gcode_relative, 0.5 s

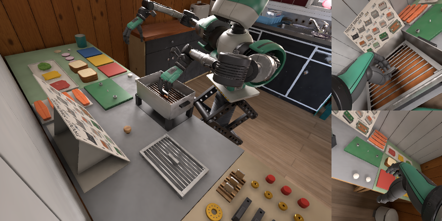R 487 -399 234, 0 0 -100, 96 27 0, 84, tips 15 -4 124, 21 92 125, 4 97 125, -13 96 121, -28 97 106. L 414 34 131, 7 1 -100, -95 -30 -7, 10, tips 14 -35 124, 23 -61 125, 6 -58 126, -10 -43 56, -22 -42 51. Base. Camera 670 735 638, -27 -71 -65, -95 30 7

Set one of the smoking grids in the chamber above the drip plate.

T1 G91 G1 X5.9 Y-14.8 Z-44.0 A0.2 B-0.1 C-10.9 S54.4
T1 M100 (thumb) 0.1 12.0 0.1
T1 M100 (index) -0.1 -7.5 0.1
T1 M100 (middle) 0.1 -10.1 0.0
T1 M100 (ring) 0.1 -10.5 0.1
T1 M100 (little) 0.1 -8.8 1.2
T2 G91 G1 X2.8 Y16.4 Z39.8 A0.0 B0.3 C-1.5 S22.4
T2 M100 (thumb) -0.1 7.8 0.5
T2 M100 (index) 0.1 -6.2 0.1
T2 M100 (middle) 0.1 -9.2 -0.7
T2 M100 (ring) 0.2 0.8 3.8
T2 M100 (little) -0.1 1.0 2.2
